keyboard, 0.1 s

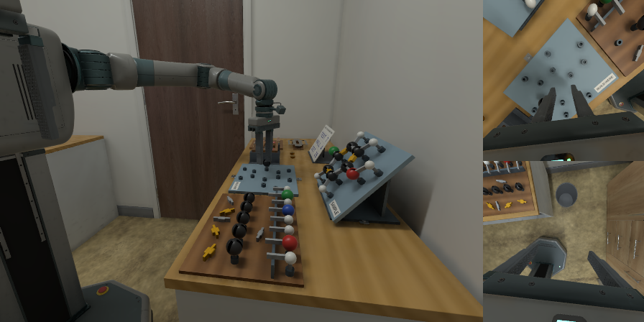R -300 49 261, 0 100 0, -42 0 -91, 128. L 84 260 866, 1 100 0, -72 1 -69, 39. Base. Camera 337, -1 29 96, 100 2 0

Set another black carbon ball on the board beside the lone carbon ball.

L> a6 s21 e2 z3
